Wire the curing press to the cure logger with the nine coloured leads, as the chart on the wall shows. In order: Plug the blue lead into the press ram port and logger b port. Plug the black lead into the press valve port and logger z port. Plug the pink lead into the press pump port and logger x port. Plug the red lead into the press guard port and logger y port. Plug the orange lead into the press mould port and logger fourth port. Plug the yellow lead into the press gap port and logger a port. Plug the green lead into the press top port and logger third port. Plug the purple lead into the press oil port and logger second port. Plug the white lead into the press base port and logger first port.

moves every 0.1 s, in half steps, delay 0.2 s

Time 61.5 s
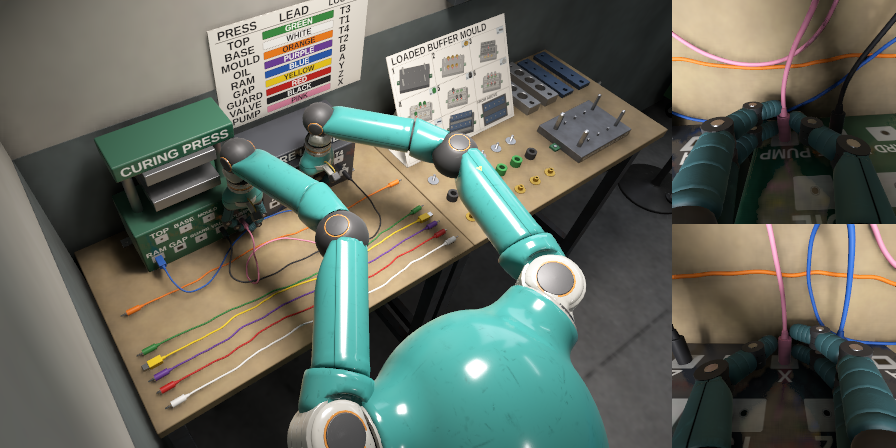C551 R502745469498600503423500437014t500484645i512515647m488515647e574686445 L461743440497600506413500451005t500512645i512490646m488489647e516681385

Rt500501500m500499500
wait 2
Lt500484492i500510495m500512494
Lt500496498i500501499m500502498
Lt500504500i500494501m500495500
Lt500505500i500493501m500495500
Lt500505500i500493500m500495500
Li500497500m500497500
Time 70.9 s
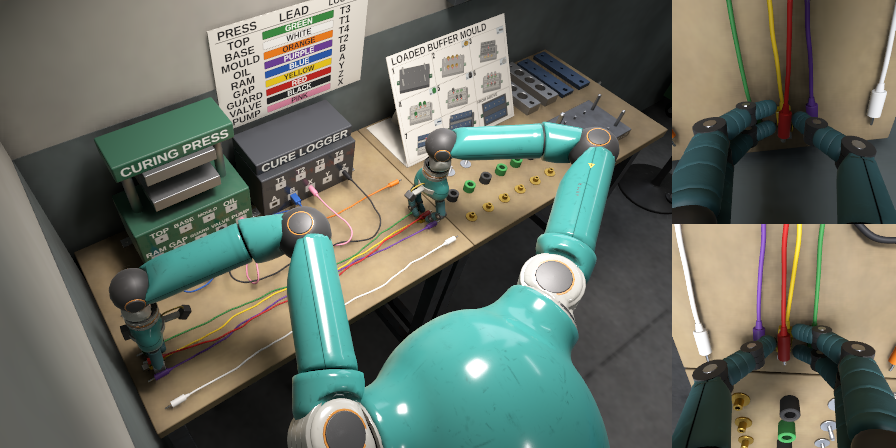C551 R571749458502600502433500574015t500483646i512515646m488516647e642677444 L427748358496600497544500410015t500517645i512485646m488484646e500677383

R498502498502500498500
R496502497
R496500497
hold
hold
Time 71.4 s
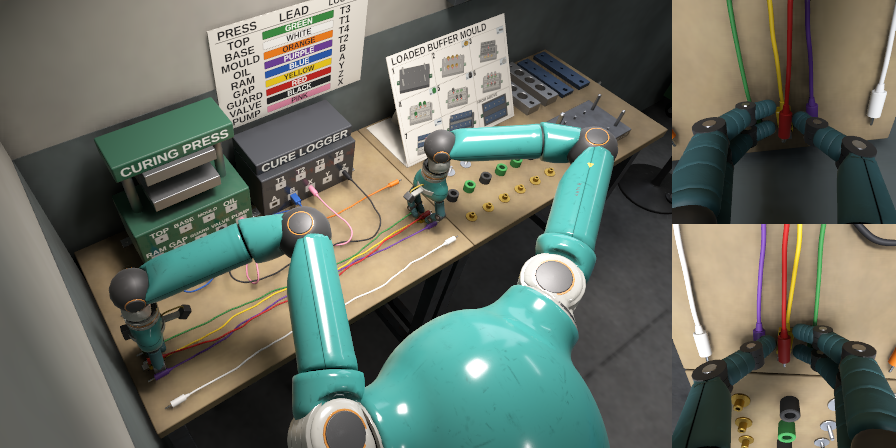C551 R570750458502600503433500574016t500483646i512516646m488516647e641677444 L427748358496600497544499410015t500517645i512484646m488484646e500677383

hold
Rt500505500i500496500m500495500 Lt500496500i500504500m500505500
hold
Rt500505500i500495500m500494500 Lt500496500
Rt500501500i500495500m500497500 Lt500501500i500504500m500501500
Ri500495500m500499499 Lt500501500i500504500
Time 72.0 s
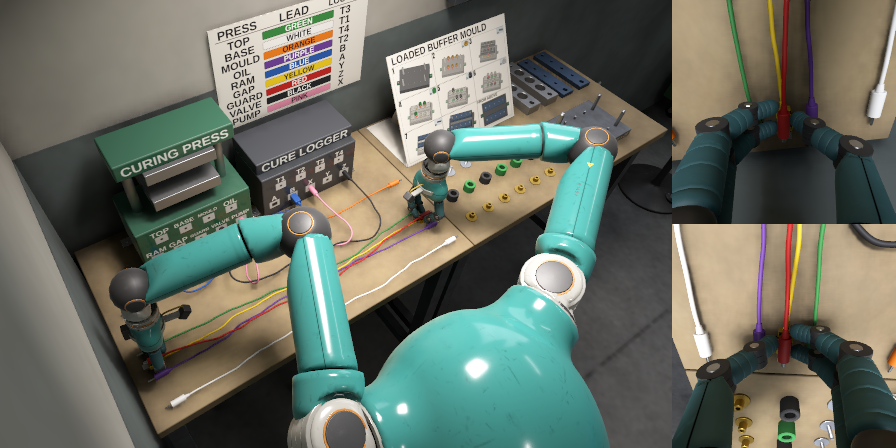C551 R570750457502600503433500574010t500486646i512513646m488513647e641677444 L427748358496600497544499410010t500514645i512487646m488487647e500677383

Rt500506498i500497499m500495498 Li500504500
Rt500516493i500492496m500488495 Lt500494498i500501499m500504498
Rt500524488i500485492m500482492 Lt500488496i500505498m500508497
Rt500524487i500483492m500480491 Lt500488495i500505497m500509497
Lt500487495i500509496m500510496
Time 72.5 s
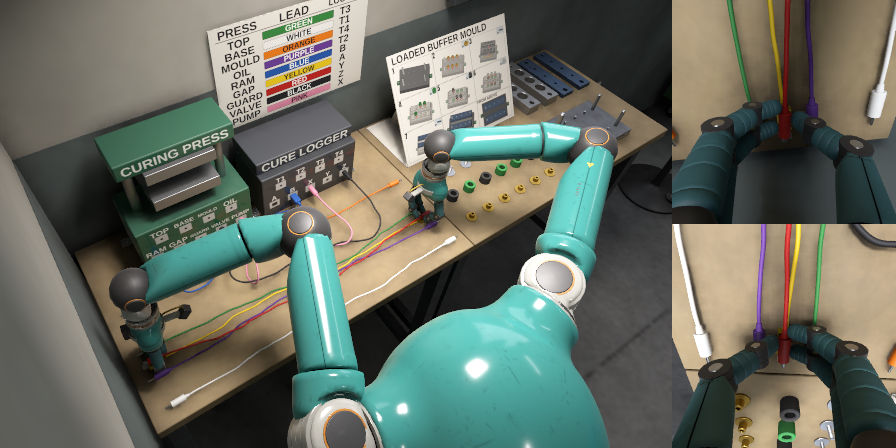C551 R570750458502600503433500574006t500488646i512511646m488512647e641677444 L427748358496600497544500410008t500514645i512489646m488488646e500677383

R500490500 L500490500t500486493i500511495m500512495
R498474500500498498500 L500474502t500485493m500513495
R491464502500492500500 L502464511502506502500i500511495
R477466506500482500500 L506468523502514502500
R466474510500474500500 L509474538500524500500
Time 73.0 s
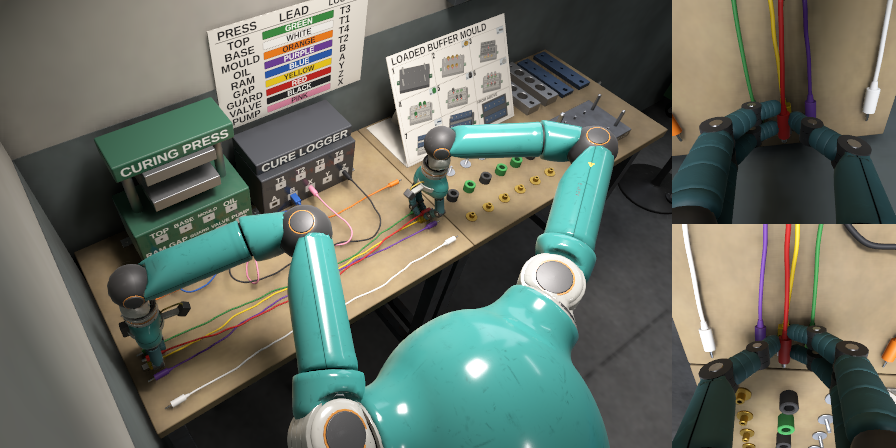C551 R570746458503600503432500573005t500489645i512511646m488512647e641676444 L427744359496600498544500410006t500512645i512490646m488488646e500675383

R455480512500466500500 L511478551500532500500
R453484513500464500500 L512482555500534500500e525484499
R451486513500462500500 L515486558500536500500e523486498
R449488511500462500500 L515488558500536500500
R449492511500462500500e455496510 L516492556500536500500
